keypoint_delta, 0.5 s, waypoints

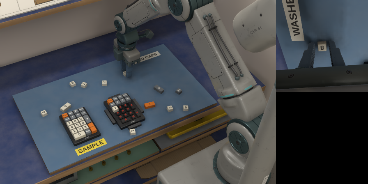R -12 1071 1149, 0 100 1, 52 1 -86, 28. Camera 1104, 2 72 70, 100 -3 0

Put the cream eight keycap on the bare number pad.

R501495500512501476483501524
